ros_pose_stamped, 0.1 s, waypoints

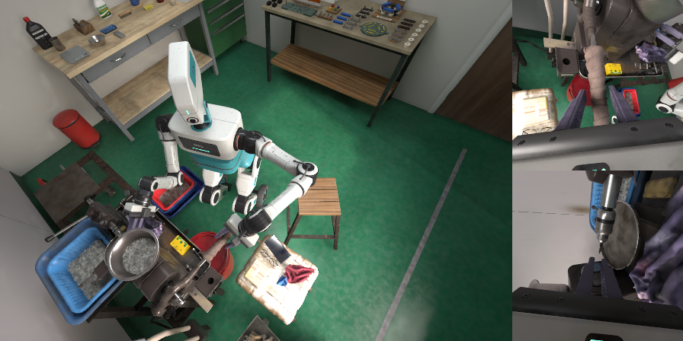R 636 -127 222, 91 -1 -40, -40 14 -91, 14. L 511 261 232, 25 -59 -77, -32 -80 50, 50. Base. Camera 673 532 1175, -47 -22 -85, -32 95 -7
right_pose: {position: {x: 0.6360, y: -0.1275, z: 0.2216}, orientation: {x: -0.545, y: 0.636, z: -0.362, w: 0.409}}
right_gripper: {position: 0.0143}
left_pose: {position: {x: 0.5114, y: 0.2608, z: 0.2321}, orientation: {x: 0.933, y: -0.120, z: 0.173, w: 0.293}}
left_gripper: {position: 0.0502}
base: {forward: 0.0000, left: 0.0000, turn_left: 0.000}

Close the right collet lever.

right_pose: {position: {x: 0.6203, y: -0.1332, z: 0.2406}, orientation: {x: -0.546, y: 0.635, z: -0.361, w: 0.411}}
right_gripper: {position: 0.0461}
left_pose: {position: {x: 0.5046, y: 0.2769, z: 0.2540}, orientation: {x: 0.932, y: -0.122, z: 0.179, w: 0.291}}
left_gripper: {position: 0.0702}
base: {forward: -0.0001, left: 0.0000, turn_left: 0.000}
